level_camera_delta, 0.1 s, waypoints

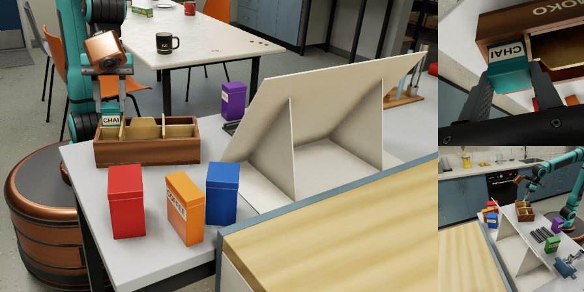R -237 378 834, 6 93 -36, 99 -1 14, 42. Base. Camera 1334, 2 49 87, 100 -3 0

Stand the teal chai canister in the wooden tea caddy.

R500500500501500500512 B500499500
